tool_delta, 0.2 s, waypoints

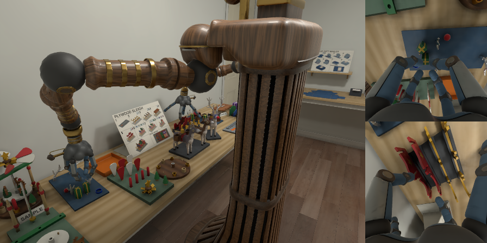R -16 595 1712, -11 99 8, -21 5 -98, 86, tips 0 -53 179, 146 0 157, 0 52 179, -146 0 157. L -485 603 885, 1 100 0, -100 1 0, 29, tips 0 24 179, 24 0 179, 0 -24 179, -24 0 179. Base. Camera 711, -1 35 93, 100 2 0

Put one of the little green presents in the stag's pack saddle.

R500500500500500500501i500500500m500500500r500500500 L499499510499500500501t500499500i500500500m500500500r500500500 B500500500
